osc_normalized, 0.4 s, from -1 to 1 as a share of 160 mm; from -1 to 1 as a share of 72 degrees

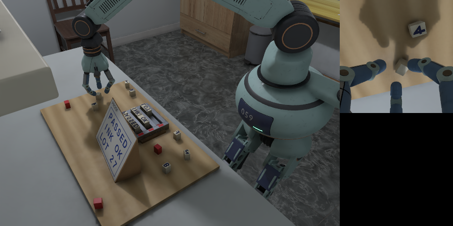R 444 -421 859, 0 -1 -100, 67 -74 0, 35, tips 0 -25 147, 23 13 147, -22 12 147. Base. Camera 723 435 1429, -45 -64 -62, -82 58 0

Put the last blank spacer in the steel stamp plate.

[0.003, -0.017, -0.063, 0.007, -0.003, 0.001, 0.50, 0.000, 0.000, 0.000, 0.000, 0.000, 0.000, 0.000, 0.000, 0.000, 0.000, 0.000, 0.000]
